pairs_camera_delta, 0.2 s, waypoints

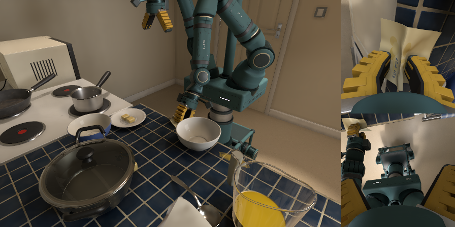R -55 -331 790, 2 86 51, -72 -34 61, 87. L 47 31 826, -37 93 9, -59 -16 -79, 24. Camera 456, -2 -86 -51

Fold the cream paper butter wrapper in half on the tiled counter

R: position x=+0 y=+0 z=+0 grip=+1 | L: position x=+0 y=+3 z=+2 rotation rx=-4.3 ry=-1.7 rz=+3.2 grip=+8
